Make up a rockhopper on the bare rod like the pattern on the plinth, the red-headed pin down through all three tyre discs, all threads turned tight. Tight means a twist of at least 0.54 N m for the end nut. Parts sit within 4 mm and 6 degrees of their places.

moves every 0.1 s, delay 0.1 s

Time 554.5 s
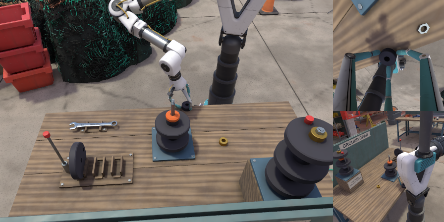C547 R520739485529596502447514584056t500465699i529517699m470517699e442638548

Ri497498501
Ri497498501
Rt500501500i500500501m501499500
Rt500508499i492495498m510494498
Rt500515497i484490495m519489495
Rt500519495i478487492m524486493
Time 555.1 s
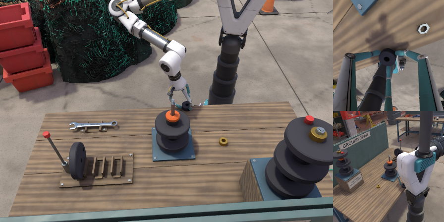C547 R520739485529596502447514584051t500466699i525514699m471517699e442638548

hold
hold
Rt500515496i479488493
Rt500515497
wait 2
R501497501
R501493500500501500500
R500484497500503500500
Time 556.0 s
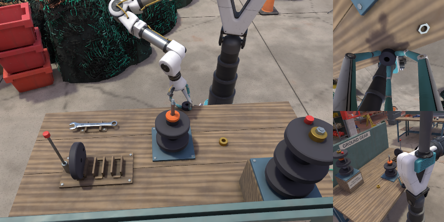C547 R520738485530596502447514584048t500468698i524514699m472517699e442638548

R499475493499505500500
R496463486499509500500
R494453480500514500500
R491444472500519500500
R490439468500523500500
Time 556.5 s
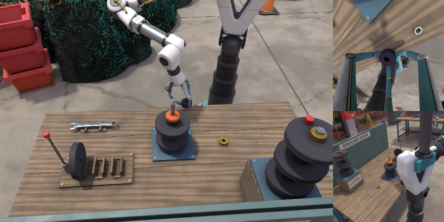C547 R518727481530596499456515589048t500468698i524514699m473517699e441634549

R489436466500525501500
R489434465500526500500e496477494
R490433466500526500500e497477491
R490432466500527500500e498479489
R490432468500527500500e499479487
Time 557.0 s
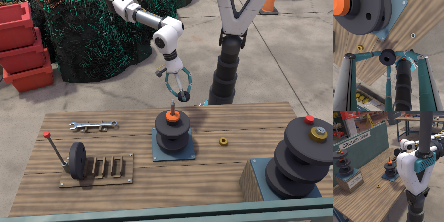C547 R513700465527596488491515598048t500468698i524514699m473517699e439625547

R491433468500527500500
R491436466500526500500
R490442464500526500500
R488453459500526500500
R487465456500525500500i478489493m522488493
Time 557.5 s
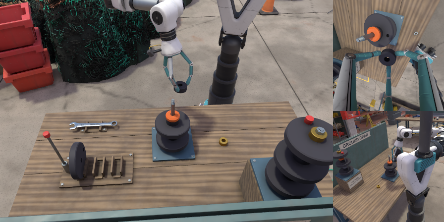C547 R508672450520596478530515594048t500468698i524514699m473517699e440617538

R487479457500521501500
R489489461500517501500
R491496471499513501500
R494498480499509500500
R497499490
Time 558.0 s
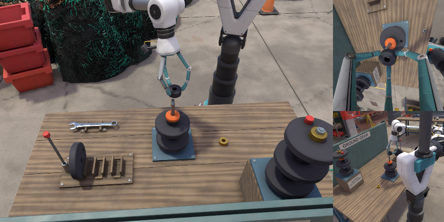C547 R502663432513596474557514581048t500468698i524514699m473517699e443615525

hold
hold
hold
hold
R501500500
R501502499
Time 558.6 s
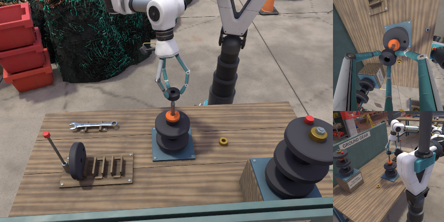C547 R500663429512596473561515578048t500468698i524514699m473517699e444616523

R501506499
R501509499501500500500
R501512500
R502515500
R502521500e498505506
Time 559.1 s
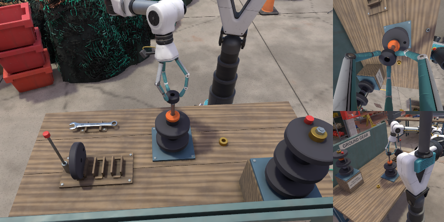C547 R500667428512596474561514578048t500468698i524514699m473517699e444617523

R502527501e498507507
R501534501e499512507
R501539501
R501536500
R501529501
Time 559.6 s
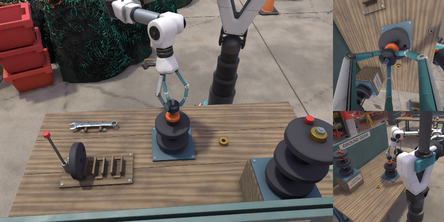C547 R500683428512596474561514578049t500468698i524515699m472517699e444623525

R501518501
R501510501
hold
hold
hold
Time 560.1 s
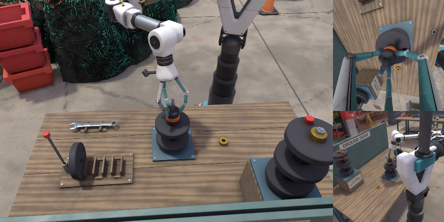C547 R500688428512596474561514578049t500468698i524515699m472517699e444625525

Rt500508498i489494497m512493497
Rt500501500i500500501m501500500
R501498500t500499500i501500500m499500500
Rt500499500i501501500m499501500
Rt500498500i501501500m499501500
R501498501t500497500i502501500m498501500
Rt500494500i509505500m495502500
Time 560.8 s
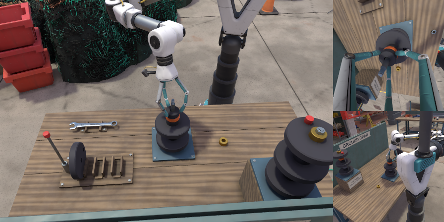C547 R500688428512596474561514578054t500465699i526516699m469519699e444625525

Ri509504500
Rm497501500
R502498501t500499501
R502495501
R501491500500501500500
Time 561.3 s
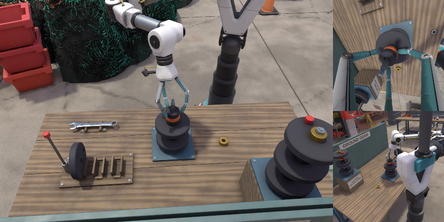C547 R500688428512596474561514578068t500460699i535520699m465521699e444625525

R498487498501505499500
R495485495502509499500t500503500i498499500m502498500
R490485490503517499500t500505500i496498500m504497500
R484487486505525499500t500505500
R479492480507533498500t500504500i496498500m504498500
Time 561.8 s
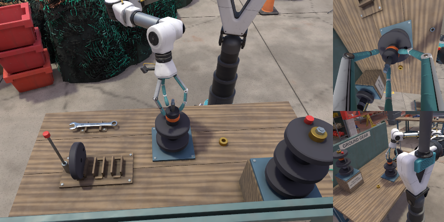C547 R498683427510596475568512572064t500462700i534520699m467519699e445623524

R474497477509540498500t500504499i496497499m504498499
R471502474509543498500t500510498i489493498m511493498e512498474
R470503474509545498500t500502500i498499500m502499500e514498472
R469503474509545498500t500497501i502501501m498501501e516497470
R469503475509546497500e517498471
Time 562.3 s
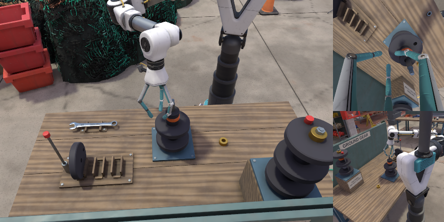C547 R485683416501599485598502517045t500470699i525515698m475514698e451622510

R467503476508546496500
R466504479506545495500
R463504483504545493500
R462504486502545492500
R460505489501545491500
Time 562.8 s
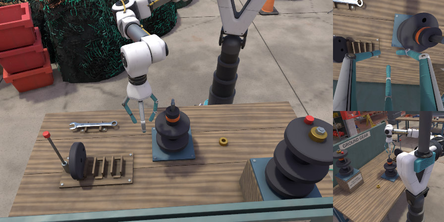C547 R469685407503600495587495451054t500466700i529517699m471517699e457622501

R461505490499545491500
R460505490499545491500e502501499
R460504491499545491500e502499498
R460503491499545490500
R461504492498545490500
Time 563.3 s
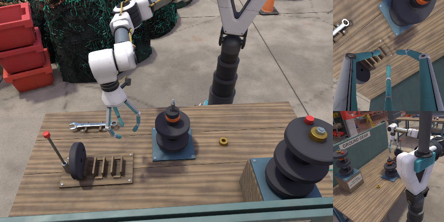C547 R452687402513599490535486407054t500466700i529517699m471517699e458622500

R461504493498545491500
R461505495497545492500
R461504497496545493500
R462505500494545495500
R462504504492546496500e482509528
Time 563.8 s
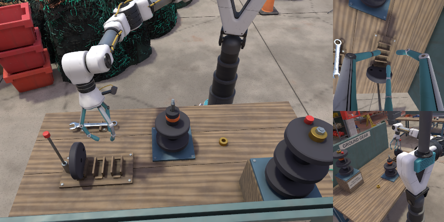C547 R434690398515596476467482407054t500466700i529517699m471517699e456625503

R463504506491546498500
R464504507490546499500
R465504507490545499500
R466504506490545500500
R466504506490544500500
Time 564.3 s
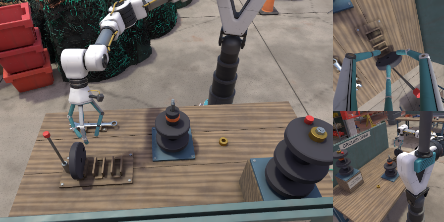C547 R416692399495591460416475452054t500466700i529517699m471517699e449629517

R470503505491539500500
R475503504492533500500
R483501503494524500500
R489501502496516500500
R495499502498509500500e501500497
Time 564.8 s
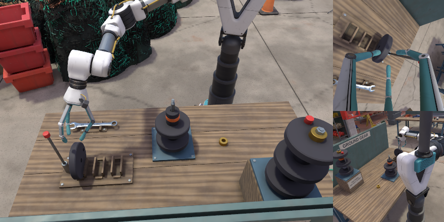C547 R403694400475587457404472500054t500466700i529517699m471517699e449633520

hold
hold
hold
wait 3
R502498502
hold
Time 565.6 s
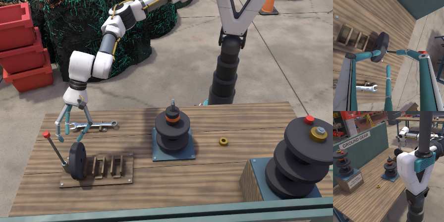C547 R402694400472586458404472508054t500466700i529517699m471517699e449633520

hold
hold
R502502499
R502507497
R502515492
R502522489
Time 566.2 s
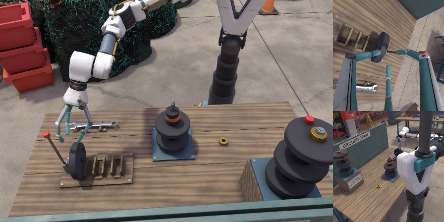C547 R402695400472586458404473508054t500466700i529517699m471517699e449633519

R502527486
R502528486500499501500
R502524488
R502520490
R502513494
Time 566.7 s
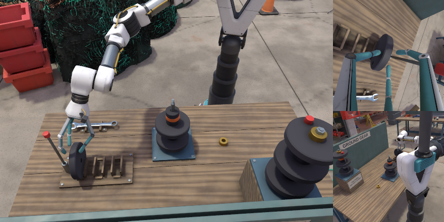C547 R402707394472586458404472507054t500466700i529517699m471517699e455638510

R502508497
hold
hold
hold
R502498501t500503500i498499500m502499500
Rt500505500i496498500m504498500
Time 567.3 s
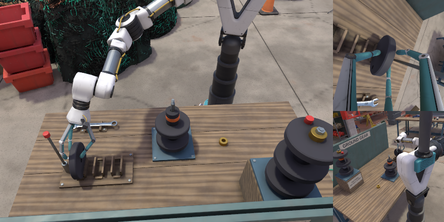C547 R402711392472586458404472507054t500466700i529517699m471517699e457639509

Rt500505500
Rt500505500i496498500m504498500
Rt500500499i496498500m504498500
Rt500499500i496498500m504498500
Ri496498500m504498500
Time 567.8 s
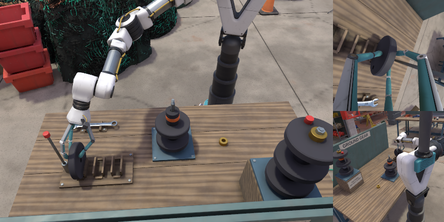C547 R402711392472586458404472507042t500471699i523514699m477514699e457639509

Ri496498500m504498500
Ri496498500m503498500
Ri496498500m503498500
Ri496498500m503498500
Ri496498500m503498500
Ri496498500m503498500
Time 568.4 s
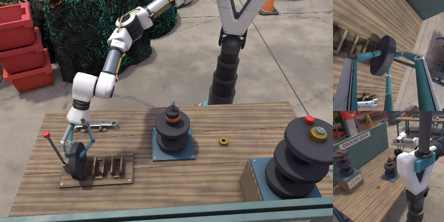C547 R402711392472586458404472507034t500469700i517510699m483510699e457639509

Ri497497500m503498500
Ri497497500m503498500
Ri496497500m503498500
Rm504498500
Ri495497500m504498500
Ri495497500m504497500
Ri495496500m504497500
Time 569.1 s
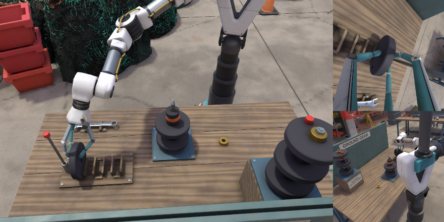C547 R402710392472586458404472507026t500469700i511507700m488507700e457639509

Ri494496499m504497500
Ri494495499m505496500
Ri494495499m505496500
Rm506496499
Rt500508498i491494496m508494496
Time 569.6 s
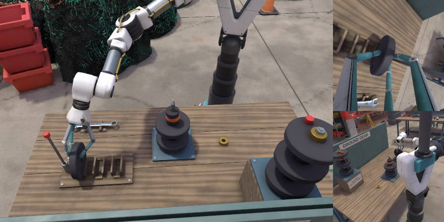C547 R402710392472586458404472507019t500468700i506505701m493505701e457639509

Rt500521494i477485487m523486487
Rt500533489i464478477m536479478
Rt500535488i461476474m539477475
hold
hold
Rm537476475
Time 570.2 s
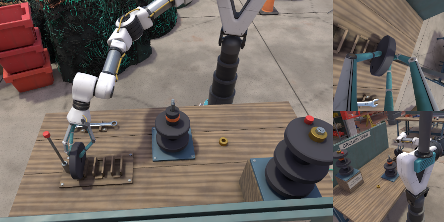C547 R402711392472586458404472507014t500471698i503505700m496505699e457639509

hold
R501496502
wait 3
R501493501
R501488501
R502479501
R503469502500500499500
R508456505500500496500e492481502
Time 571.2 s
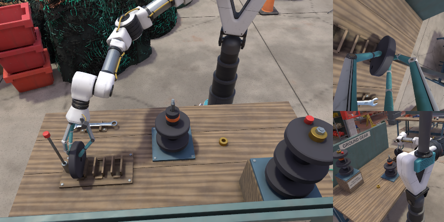C547 R402708392472586458404472507014t500471698i503505700m496504699e456638509

R514447507500500491500e490476504
R522440511500500485500e489473505
R530439514501500478500e493475502
R537438518501500472500e492472500
R544440520502500468500
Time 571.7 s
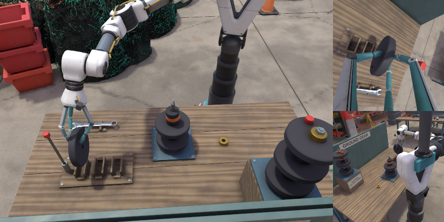C547 R408688395485590458401487507014t500471698i503504699m496504699e451629512

R548443522502500465500
R552448523501499464500
R557456525501499463500
R560464527501499464500
R564472529502499463500
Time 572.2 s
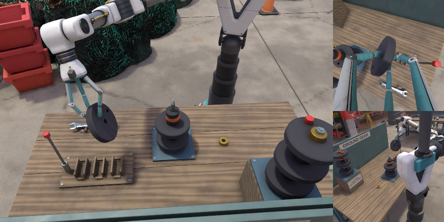C547 R434664405535585460409540507013t500471698i503504699m496504699e447622518

R566480529502499463500
R568491530502499463500e492521530
R568501529502500463500e494527535
R567513529502500463500e496530535
R565523528502500463500m537476476
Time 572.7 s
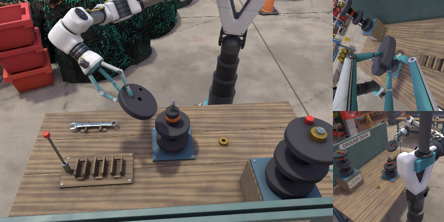C547 R465658417573557463441580508013t500471698i503504699m496505699e444631532

R558528525501499467500
R549527520501500472500
R536521515501500479500
R525514510501500485500
R514506506
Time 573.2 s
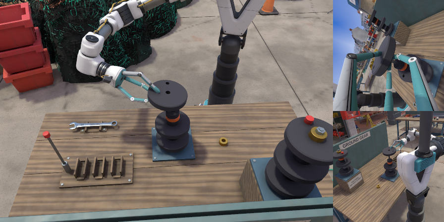C547 R487667426590524463478597510013t500472698i503504699m497505699e445643542

hold
R503499502500500498500
hold
R502498501
hold
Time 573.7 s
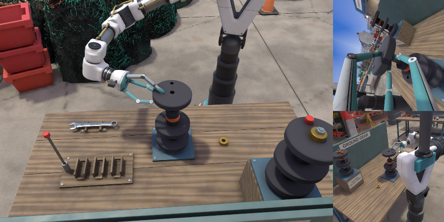C547 R489668427591519464483598510013t500472698i503504699m497505699e445644543

hold
R502498501
R503499500
hold
hold
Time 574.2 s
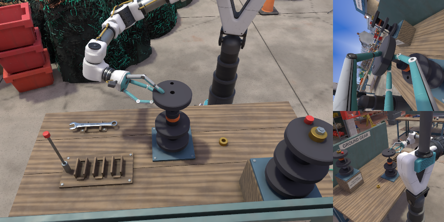C547 R489668427591519464483598510013t500472698i503504699m497505699e445644543

hold
hold
R502498501500499498500
R502499501500498498500
R502501500500497497500
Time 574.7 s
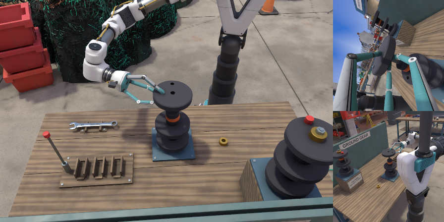C547 R490668427591519464483598510013t500472698i503504699m497505699e446645542

R502504500500497497500
R502507501500498497500
R502510501
R502513501500499498500
R502517501
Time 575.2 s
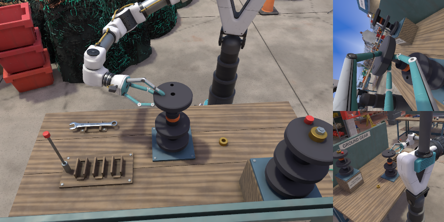C547 R490671427593516467486599510013t500472698i503504699m497505699e447647539

R502523501
R501528501
R501527501
R502523501
R502515501
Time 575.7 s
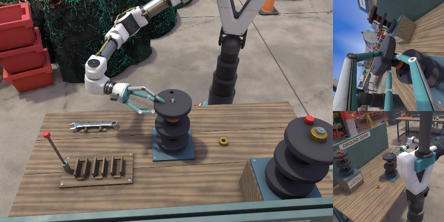C547 R490682427593515468487599510013t500472698i503504699m497505699e450652536

R502508501
hold
R501499501
hold
hold
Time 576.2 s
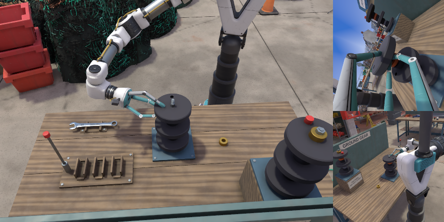C547 R490686427593515468487599509013t500471698i503504699m497504699e452654535

R501499501500500501500t500517495i480487489m519487490
Rt500501500i500500501m500500501
Rt500499500i501501500m499501500
R502499501t500499500i501501500m499501500
R502499501t500499500i501500499m499500499
Rt500498500i501500500m498500500
Rt500491500i510505500m489505500
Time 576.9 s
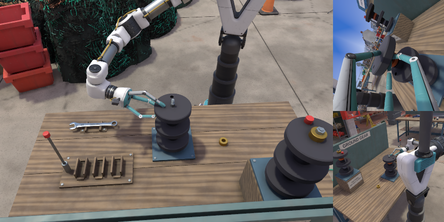C547 R490687427593516468486599509020t500468699i506506700m495506699e451653535

Rt500484500i520510499m477511500
Rt500487501i523511500m476512500
Rt500495501i516508500m485507500
Rt500502500
Rt500504500
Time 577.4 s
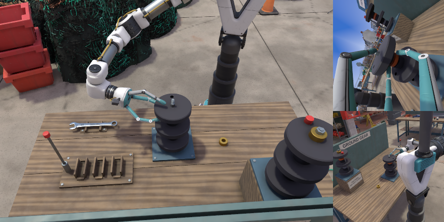C547 R490687427593516468486599509064t500454700i530518700m470518699e451653535

Rt500504500
Rt500504500
Rt500504500
Rt500504500
Rt500505500
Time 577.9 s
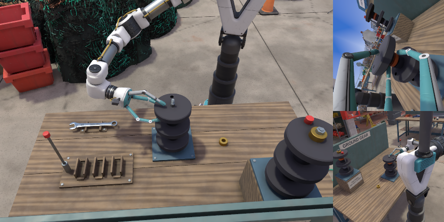C547 R490687427593516468486599510060t500461699i531518700m470518699e451653535

Rt500504500
hold
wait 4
R502497501
R502496501
R502495501
